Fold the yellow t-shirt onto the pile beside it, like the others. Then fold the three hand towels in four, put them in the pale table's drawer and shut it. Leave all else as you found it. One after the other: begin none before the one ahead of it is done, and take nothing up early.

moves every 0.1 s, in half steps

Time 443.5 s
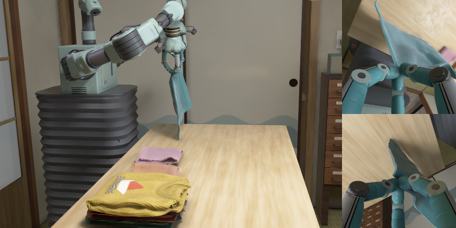C511 R501537674502597525471477593000t500493642i508502643m492503643e463507606 L506525735498597477580488441002t500509645i504494642m493493643e496494812

R458438499502528505500 L487476510498510501500
R462440499502526505500 L488478508498510501500
R464444499502524504500 L488480508496508502500
R469450499502520504500 L488480508
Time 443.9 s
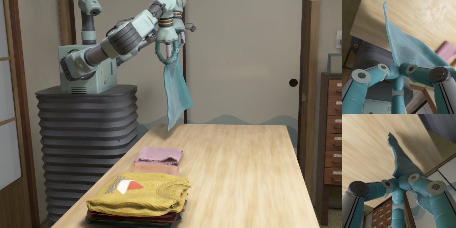C511 R495528673503597525487475596000t500493642i508502643m492503643e460502606 L504522736496597476577487437002t500509645i504494642m493493643e495493813

R471456500501518502500 L491482509497506499500
R476462500502516504500 L492484506
R478468501501514502500 L494486505497506499500
R482474499501510502500 L493488503
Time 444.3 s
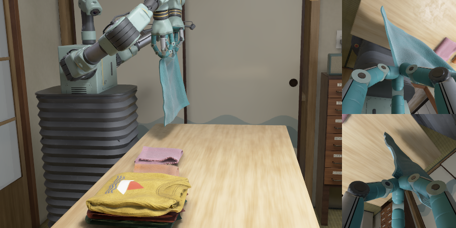C511 R491521673504597526497474597000t500493642i508502643m492503643e458498605 L503519737496597475575486435002t500509645i504494642m493493643e494492814

R487480499501508502500 L495490504
R491488500
L496496502
R496496502
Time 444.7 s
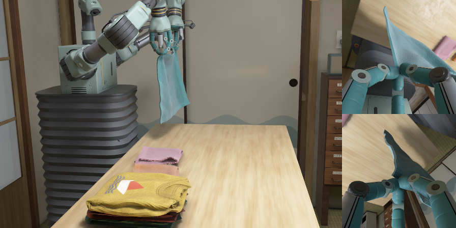C511 R490519673505596526500474597000t500493642i508502643m492503643e457497605 L502518737496597474574486434002t500509645i504494642m493493643e494491815

hold
hold
hold
hold
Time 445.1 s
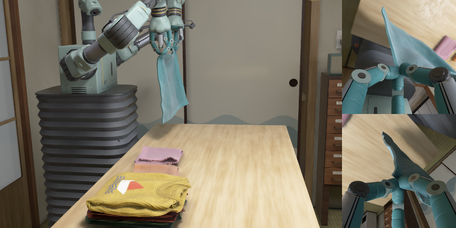C511 R490519673504596526500474597000t500493642i508502643m492503643e457497605 L502518737496597474574486434002t500509645i504494642m493493643e494491815

hold
hold
hold
hold
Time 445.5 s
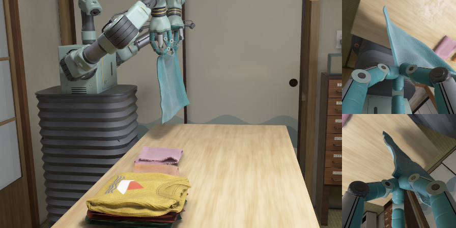C511 R490519673505596526500474597000t500493642i508502643m492503643e457497605 L502518737496597474574486434002t500509645i504494642m493493643e494491815

hold
hold
hold
hold
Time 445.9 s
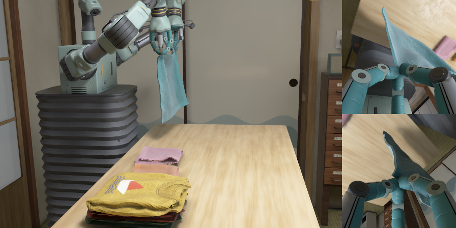C511 R490519673504596526500474597000t500493642i508502643m492503643e457497605 L502518737496597474574486434002t500509645i504494642m493493643e494491815

hold
hold
hold
hold
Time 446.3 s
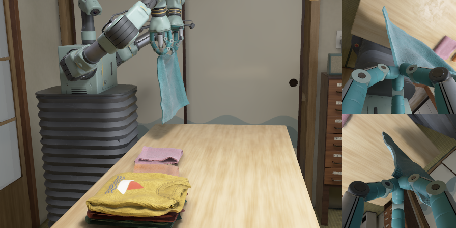C511 R490519673504596526500474597000t500493642i508502643m492503643e457497605 L502518737496597474574486434002t500509645i504494642m493493643e494491815

hold
hold
R495498498 L493500499
R491500495 L492502497
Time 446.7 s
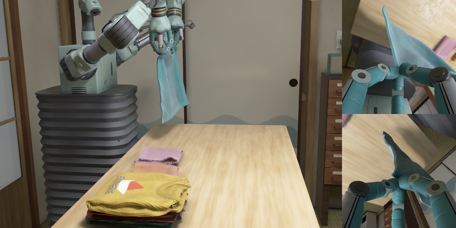C511 R490519673505596526500474597000t500493642i508502643m492503643e457497605 L502518737496597474574486434002t500509645i504494642m493493643e494491815

R488502492 L489504494
R486504489 L486506493500502500500
R483506486499500498500 L483506492
R482506484 L481508493
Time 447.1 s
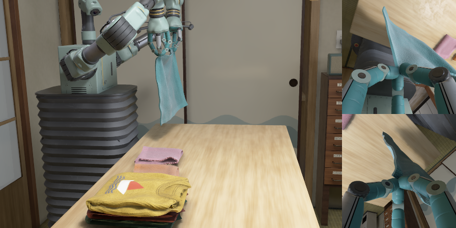C511 R488520671505596526500474597000t500493642i508502643m492503643e456498604 L500520736495597474574486434002t500509645i503494642m493493643e494492814

R478508481 L479510492
R476510480 L477512488
R475512478498502501500 L475514487
R472514477 L472516486
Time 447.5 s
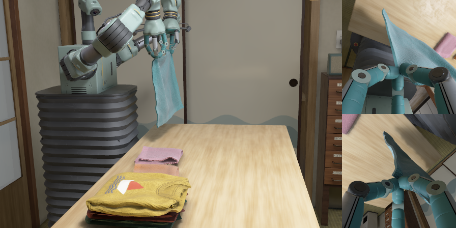C511 R484522668505597525501475597000t500493642i508502643m492503643e453500600 L497522734495597474574486434002t500509645i503494642m493493643e495493813

R470518476 L470520487
R465524476e480530474 L468524488
R463528477 L466530487
R461534478 L464534488501500502500
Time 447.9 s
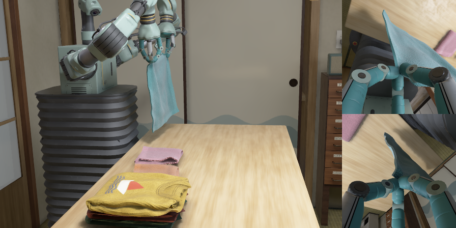C511 R479526664505597525501475597000t500493642i508502643m492503643e449504596 L492527732495597475574486434002t500509645i504494642m493493643e497495812

R468536482 L469536490
R476538487 L477538493
R492540493501500502500 L491540495501500502500
R506542495502500504500 L507544497500500504500
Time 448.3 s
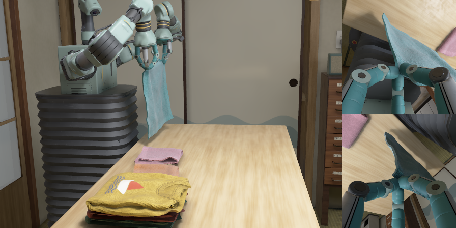C511 R476533661505597525501475597000t500493642i508502643m492503643e445509592 L489533730494597475574487434002t500509645i504494642m493493643e499499811

R521544497501500506500 L521544497501500506500
R531542495 L531544497
R535538495500500504500 L534538498500500504500
R537534494500500504500 L536534497502500504500
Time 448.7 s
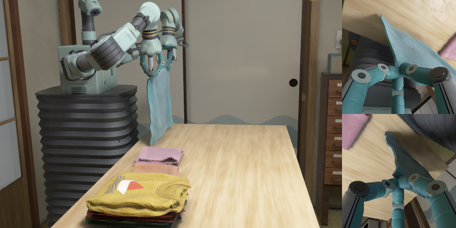C511 R481540660502597526502474597000t500493642i508502643m492503643e446514592 L494541729491596475574490434002t500509645i504494642m493493643e501504811

R537528494502500504500 L537528494502500504500
R539526493502500504500 L541526493502500504500
R543524494502500504500 L545524493500500504500
R547522492500500504500 L547524492
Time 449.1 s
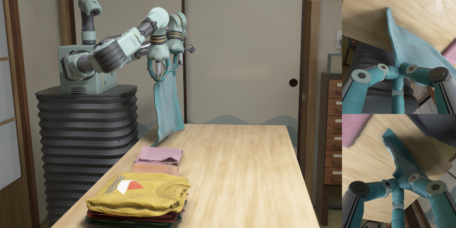C511 R487545659500596527502474596000t500493642i508502643m492503643e448516592 L500545728489596476574492434002t500509645i504494642m493493643e502507810

R548522494500500504500 L548522494500500504500
R547522492 L545522493
R545522493501500502500 L545522493502500504500
R545522493502500504500 L543524494502500504500
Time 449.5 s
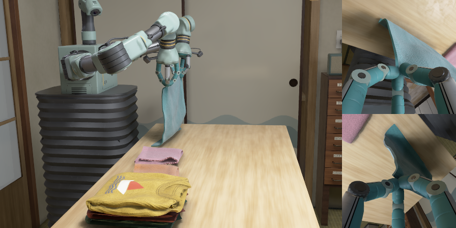C511 R496549657497596527503473596000t500493642i508502643m492503643e452518594 L509549727486596476575494434002t500509645i504494642m493493643e504510808

R545524493500500504500 L543524494502500504500
R545524493500500504500 L543524494500500504500
R543524494500500504500 L543526494500500504500
R542524492500500504500 L543526494500500504500
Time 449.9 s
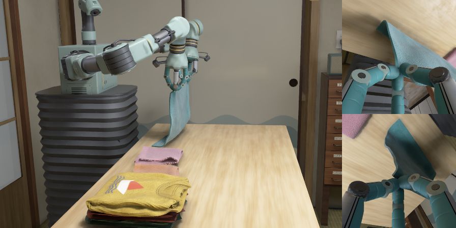C511 R504554656494596527504473596000t500493642i508502643m492503643e455519597 L516554725483596477575497434002t500509645i504493642m493493643e505512805

R541526493500500504500 L543526494502500504500
R541526493 L541526494
R541526493501500502500 L541526493501500502500
R540528495 L539528493
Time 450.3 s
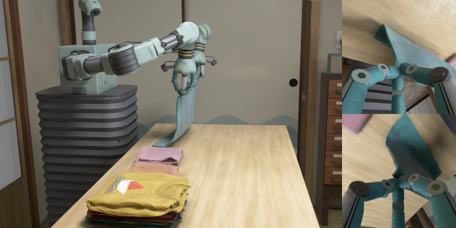C511 R510558655492596527504473596000t500493642i508502643m492503643e459520599 L523558724482596478575499433002t500509645i504493642m493493643e507514801

R540530495 L539530493
R540530495 L540532495
R539530493 L540532495
R538530492 L538532496
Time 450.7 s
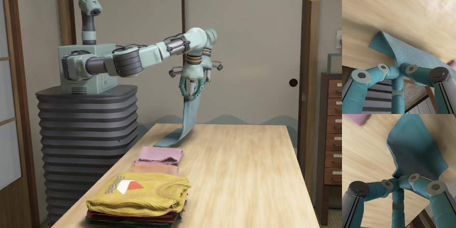C511 R517563653491596528504473596000t500493642i508502643m492503643e462522602 L530564723481596478575499433002t500509645i504493642m493493643e508517798

R537532494 L537532494
R537532494 L537532494
R537532494 L537532494
R537530494 L537532494
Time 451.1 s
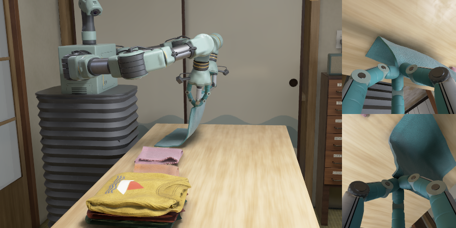C511 R524570652491596528504473596000t500493642i508502643m492503643e466524605 L537570721481596478575499433002t500509645i504493642m493493643e509519794

R537530494 L535530495
R535530495 L535530495
R532528494 L532526494
R530526493 L529526496
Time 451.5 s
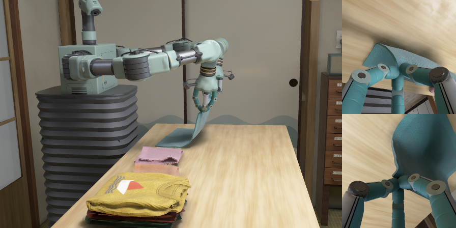C511 R531575651491596528504472596000t500493642i508502643m492503643e469527609 L543575720481596478575499433002t500509645i504493642m493493643e510522790

R526522495 L527524497
R523520496 L523522498
R521518497 L521518497
R519516498 L519516498
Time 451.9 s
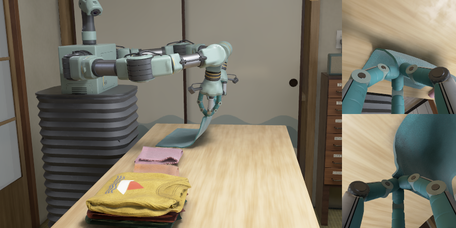C511 R535579650491596528504472596000t500493642i508502643m492503643e472528612 L548579719481596477575499433002t500509645i504493642m493493643e511524786

R516512497 L514514498
R513510499 L513512499
R511508500 L511508500
R507506501 L506506499
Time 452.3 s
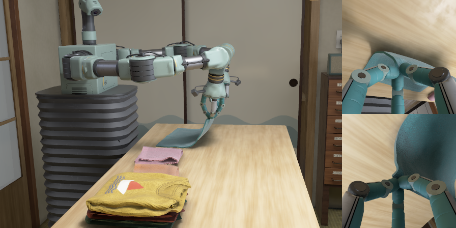C511 R538581649492596528504473596000t500493642i508502643m492503643e474529614 L550582719481596477575499434002t500509645i504493642m493493643e511525783

R504502500 L503502501
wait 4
R496498502
hold
L497496503
hold
hold
